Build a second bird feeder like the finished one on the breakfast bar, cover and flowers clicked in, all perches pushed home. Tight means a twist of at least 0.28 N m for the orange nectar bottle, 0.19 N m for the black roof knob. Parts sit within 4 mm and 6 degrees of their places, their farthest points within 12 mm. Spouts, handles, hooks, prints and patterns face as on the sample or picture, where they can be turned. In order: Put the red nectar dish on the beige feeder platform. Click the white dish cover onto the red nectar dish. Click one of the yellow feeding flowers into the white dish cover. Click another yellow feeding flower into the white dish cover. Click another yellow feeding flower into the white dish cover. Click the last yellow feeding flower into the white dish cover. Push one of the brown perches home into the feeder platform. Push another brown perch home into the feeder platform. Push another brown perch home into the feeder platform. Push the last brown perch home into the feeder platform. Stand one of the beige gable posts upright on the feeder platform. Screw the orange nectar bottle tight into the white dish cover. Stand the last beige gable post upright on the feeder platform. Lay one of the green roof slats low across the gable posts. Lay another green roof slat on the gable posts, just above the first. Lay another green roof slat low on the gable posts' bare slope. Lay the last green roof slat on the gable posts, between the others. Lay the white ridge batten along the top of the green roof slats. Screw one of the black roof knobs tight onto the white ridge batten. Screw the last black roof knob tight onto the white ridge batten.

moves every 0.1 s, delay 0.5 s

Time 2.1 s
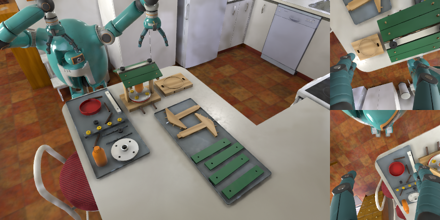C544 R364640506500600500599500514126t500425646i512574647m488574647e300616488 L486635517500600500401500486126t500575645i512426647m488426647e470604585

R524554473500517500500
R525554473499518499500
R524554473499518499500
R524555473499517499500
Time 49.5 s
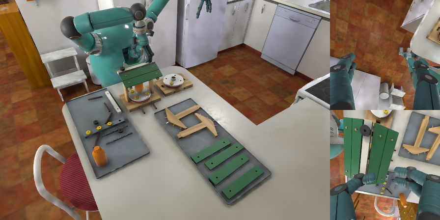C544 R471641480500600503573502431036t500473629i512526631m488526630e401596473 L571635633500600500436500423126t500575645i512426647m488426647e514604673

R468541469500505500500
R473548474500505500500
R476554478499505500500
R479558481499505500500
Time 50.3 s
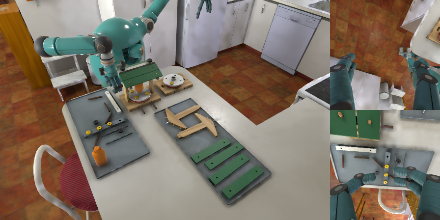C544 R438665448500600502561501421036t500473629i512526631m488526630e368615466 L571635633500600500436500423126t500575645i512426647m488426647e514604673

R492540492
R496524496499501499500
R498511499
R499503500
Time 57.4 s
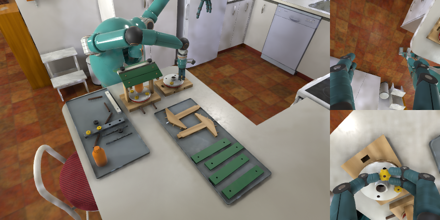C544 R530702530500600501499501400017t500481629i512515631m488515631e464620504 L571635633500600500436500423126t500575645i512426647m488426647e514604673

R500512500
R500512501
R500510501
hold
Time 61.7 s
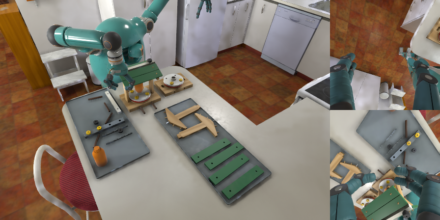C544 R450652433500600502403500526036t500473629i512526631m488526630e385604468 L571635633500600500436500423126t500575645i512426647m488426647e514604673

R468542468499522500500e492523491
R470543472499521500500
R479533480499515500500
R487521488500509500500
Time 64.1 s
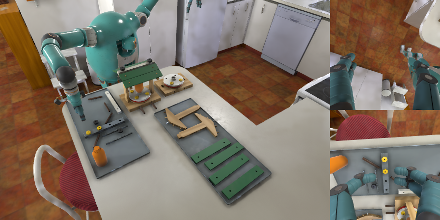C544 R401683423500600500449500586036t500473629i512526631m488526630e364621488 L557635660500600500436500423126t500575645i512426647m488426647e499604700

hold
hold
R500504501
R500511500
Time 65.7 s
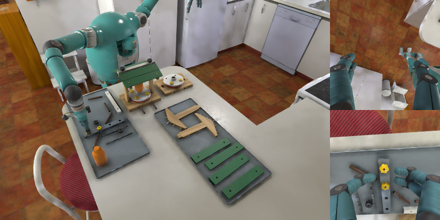C544 R401707424500600500449500586036t500473629i512526631m488526630e364628485 L557635660500600500436500423126t500575645i512426647m488426647e500604700

R500510499
R501516499
R501518499
R501513500500500499500
R500507500
hold
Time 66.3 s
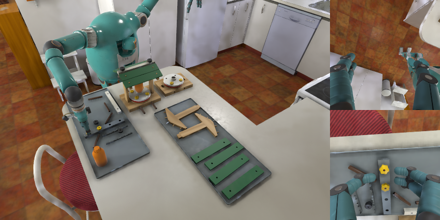C544 R401708423500600500449500586036t500473629i512526631m488526630e364629485 L557635660500600500436500423126t500575645i512426647m488426647e500604700

hold
hold
Rt500509500i500491500m500492500
Rt500512500i500488500m500488500
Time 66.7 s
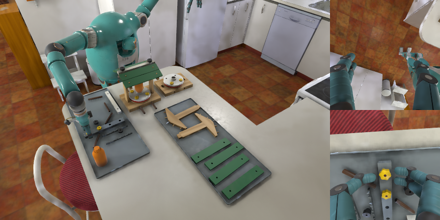C544 R401714423500600500449500586036t500473629i512526631m488526630e366631484 L557635660500600500436500423126t500575645i512426647m488426647e500604700

Rt500511500i500488500m500488500
Rt500507500i500495500m500495500
Rt500495499i500500499m500500499
Rt500500497i500496497m500496497
Rt500506494i500492495m500491495
Rt500511493i500489494m500489494
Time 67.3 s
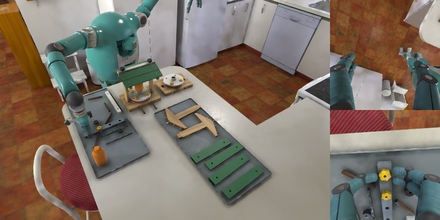C544 R401715423500600500449500586024t500479629i512520631m488520631e366631484 L557635660500600500436500423126t500575645i512426647m488426647e500604700

Rt500510494i500490495m500490495
Rt500512494i500488495m500488495
hold
hold
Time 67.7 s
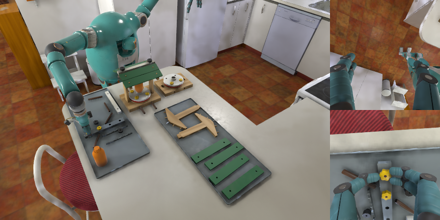C544 R401714423500600500449500586019t500480629i512516630m488517630e366631484 L557635660500600500436500423126t500575645i512426647m488426647e500604700

Rm500488494
R500497500
R500490500
R503477502500499500500e498489503
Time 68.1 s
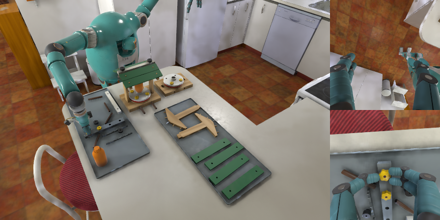C544 R401715423500600500449500586017t500481628i512515630m488516630e366631484 L557635660500600500436500423126t500575645i512426647m488426647e500604700

R507463506500497500500e496483505
R512451509500495500500e494481507
R515445513500494501500e495481507
R518441515500493501500e497481507
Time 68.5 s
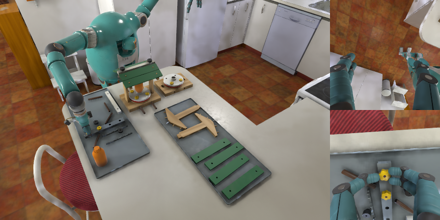C544 R401714423500600500449500586017t500481628i512515631m488515631e366631484 L557635660500600500436500423126t500575645i512426647m488426647e500604700

R519441517500492500500t500512494i500488493e502482507
R520443519500492500500e505482505
R523446521500492501500e508484505
R526450524500493500500e511482505
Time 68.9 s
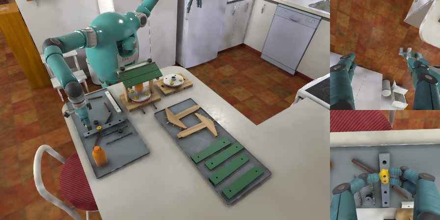C544 R404700425501600500446500584017t500481628i512514631m488515631e363625486 L557635660500600500436500423126t500575645i512426647m488426647e500605700

R530457529501493500500
R534464534501492500500
R537474539501492500500
R541480544500492500500
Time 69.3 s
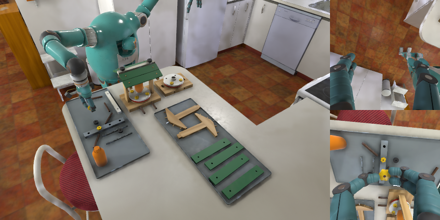C544 R412675432500600500437501577017t500481629i512514631m488515631e363617489 L556635660500600500436500423126t500575645i512426647m488426647e500604700

R542487547500492500500e519485506
R542493548500492500500
R543497548501493500500
R544498549501493500500
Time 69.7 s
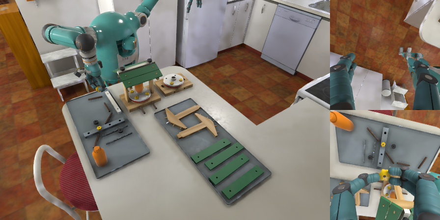C544 R425655445500600500428500570017t500481629i512514631m488515631e368610491 L556635660500600500436500423126t500575645i512426647m488426647e499604700

R544501548501492500500e531487510
R545501548500492500500e534489511
R545500547500492499500e538491512
R546501546501492500500e541494514
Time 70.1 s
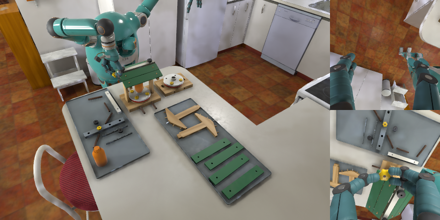C544 R443649464500600499420500560017t500481629i512514631m488515631e375604494 L557635660500600500436500423126t500575645i512426647m488426647e500604700

R547500545501492500500e543495518
R547503545500492499500e545496520
R546507544500493499500
R545510544500493499500
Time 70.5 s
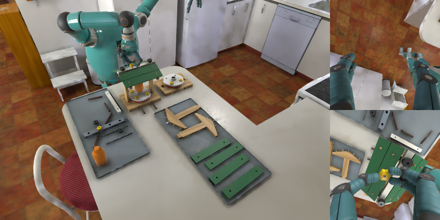C544 R462649485500600499414500551017t500481629i512514631m488515631e389599498 L556635660500600500436500423126t500575645i512426647m488426647e499604700

R544517544500492500500
R540525541500492500500
R535532537500492500500
R531539534501492499500t500512495i500487492m500488493
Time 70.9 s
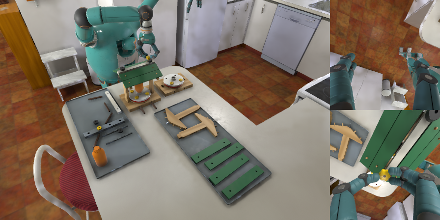C544 R482650505500600500408500540017t500481629i512514631m488515631e408597505 L557635660500600500436500423126t500575645i512426647m488426647e500605700

R527546530501492499500
R523552527500492499500e526524514
R520555525500492499500e524525514
R518554523500493499500
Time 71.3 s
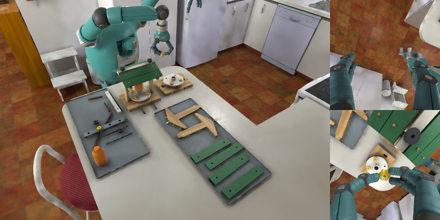C544 R501656523499600500405499530017t500481629i512514631m488515631e427601515 L557635660500600500436500423126t500575645i512426647m488426647e500605700

R515554520500494500500
R511543514500495500500
R506529508
R503514503500499499500t500511494i500489493
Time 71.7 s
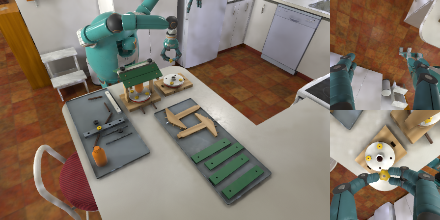C544 R513676537500600500402500518017t500480630i512514631m488515631e441611522 L557635660500600500436500423126t500575645i512426647m488426647e500604700

R501505501
R500501500
hold
hold
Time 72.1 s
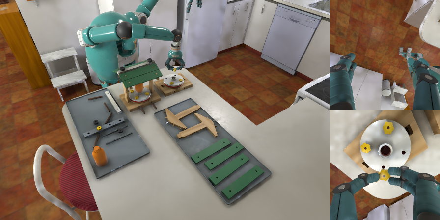C544 R520698545499600500400499509017t500480630i512514631m488515631e449623527 L557635660500600500436500423126t500575645i512426647m488426647e500604700

R499502499500500498500
R498504499500500495500
R498507499500500495500
R499508499500500495500
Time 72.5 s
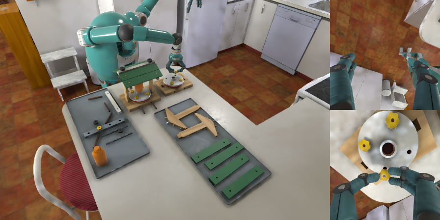C544 R520701546500600500400500508017t500480630i512514631m488514631e450626528 L556635660500600500436500423126t500575645i512426647m488426647e500604700

R499510500
R500510500
R500511500
R500512499
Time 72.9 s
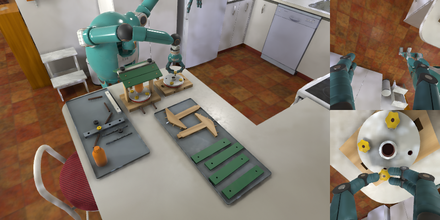C544 R520703546504600500400504508017t500480630i512514631m488514631e449625526 L557635660500600500436500423126t500575645i512426647m488426647e500604700

R499513499t500513494i500488493
R500513499
hold
Rt500514493i500489495m500489496
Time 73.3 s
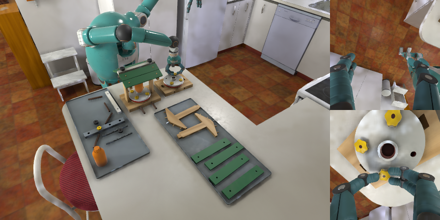C544 R520706546508600500401508508017t500480629i512514630m488514630e448625524 L556635660500600500436500423126t500575645i512426647m488426647e500604700

hold
hold
R499507500t500507497i500494498m500494498
R499504500t500500501i500499500m500499500
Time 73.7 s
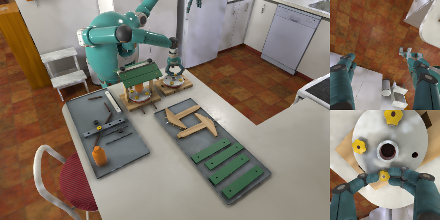C544 R520708546509600500401509508018t500479629i512514629m488514629e448626524 L556635660500600500436500423126t500575645i512426647m488426647e500604700

R500502500t500498500i500501500m500501500
R500499500t500497500i500503500m500503500
Rt500496500i500505500m500505500
R499498499t500492500i500511500m500510500
R499493499t500496501i500510501m500509501
R499485498m500507501
R495471494500502500500
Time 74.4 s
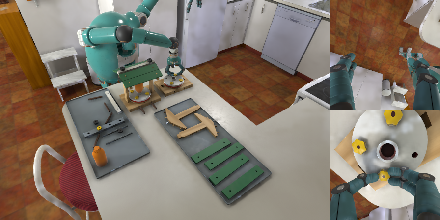C544 R520708546508600500401508508018t500479629i512514630m488514629e448626524 L557635660500600500436500423126t500575645i512426647m488426647e500604700

R491458490500504500500
R486448484500506501500i500501500
R482446480501507501500e477468491
R480445477501508501500
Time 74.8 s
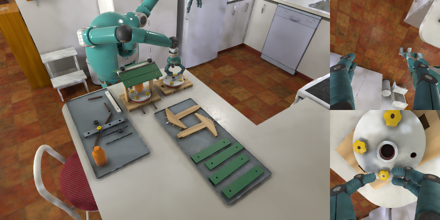C544 R520706545508600500401508508033t500472629i512522630m488522629e448625524 L557635660500600500436500423126t500575645i512426647m488426647e500604700

R478446476501509501500
R476450474501508502500
R475454471500508501500
R471459467500508501500
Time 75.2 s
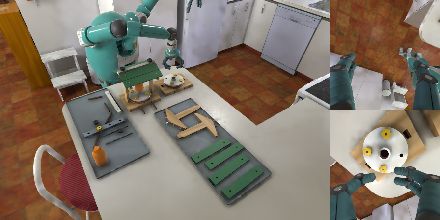C544 R516689541508600499401508513036t500472630i512525630m488525630e442615521 L557635660500600500436500423126t500575645i512426647m488426647e500604700

R467465463501508501500
R463472459501508501500
R461478457500509501500e463491483
R459484455500509502500e462495484
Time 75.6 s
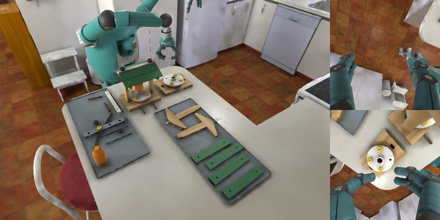C544 R506666531507600500403507525036t500472630i512526630m488526630e430603516 L556635660500600500436500423126t500575645i512426647m488426647e500604700

R458488454500508502500e462499484
R458492452500508501500e462503484
R457496451500508501500e464505485
R457500452501508501500e466508486
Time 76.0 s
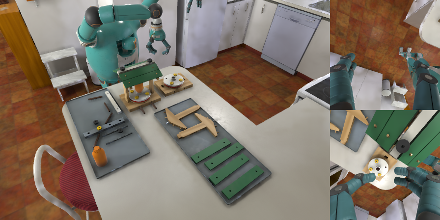C544 R492650515506600500407506537036t500472630i512526630m488526630e415597509 L557635660500600500436500423126t500575645i512426647m488426647e500604700

R457500453500508501500
R456506452500509501500
R457509453500508501500
R458514453500508501500
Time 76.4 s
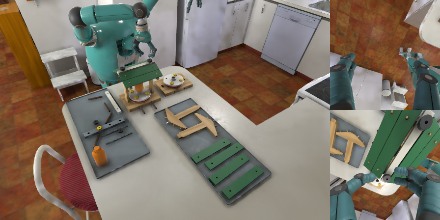C544 R474645496505600500412505548036t500472630i512526630m488526630e398596502 L556635660500600500436500423126t500575645i512426647m488426647e499604700

R460519455500508501500
R462524458500508501500e480514493
R465530462500508501500e483512495
R469537466500508501500
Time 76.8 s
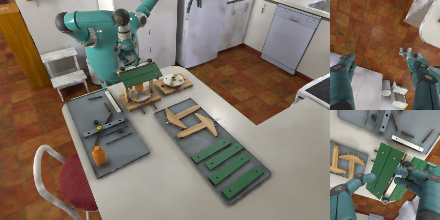C544 R455645475504600500419503559036t500472630i512526630m488526630e383601496 L557635660500600500436500423126t500575645i512426647m488426647e500604700

R473544470500508501500
R476549473499509501500
R477553475499509501500
R479556478500508501500
